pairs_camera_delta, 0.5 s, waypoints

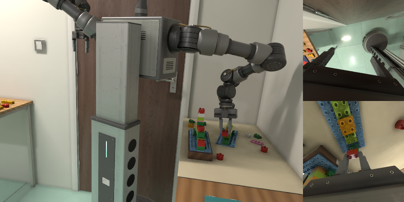R 388 160 1200, -1 100 4, 89 3 -46, 30. L -467 -334 1506, -6 97 24, 84 18 -52, 110. Base. Camera 496, 6 -97 -24

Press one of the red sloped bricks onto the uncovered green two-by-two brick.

R: position x=+3 y=+4 z=-6 rotation rx=-0.2 ry=-1.5 rz=-0.5 grip=-30 | L: position x=+0 y=+0 z=+0 | base forward=+0 left=+0 turn_left=+0.0
